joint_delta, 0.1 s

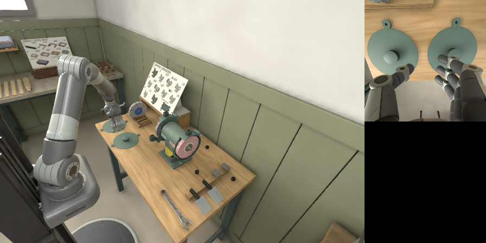R joints -41 33 12 100 -28 55 140, 424 427 83, 5 -2 -100, -6 -100 2, 55, tips 0 -40 176, 30 38 178, 0 38 178, -30 38 178. Torso joints 759. Base. Camera 125 -645 882, 52 62 -58, 79 -61 5

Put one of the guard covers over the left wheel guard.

R464549499419473522506501t500499500i500500500m500500500r500501500 B500500500
